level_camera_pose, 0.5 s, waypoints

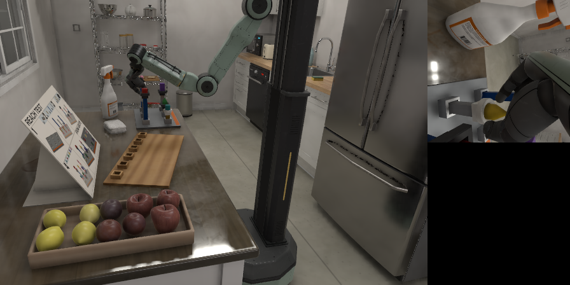R -354 399 1586, 38 84 39, -79 8 61, 21, tips 20 28 149, 20 84 150, 8 52 90, -14 48 79. Base. Camera 1462, 2 39 92, 100 -4 0
R412600647538584539421508561021t500500500i500500500m500500500r500500500 B500500500

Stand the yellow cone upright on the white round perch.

R411593647538584539421508561030t500493500i500507500
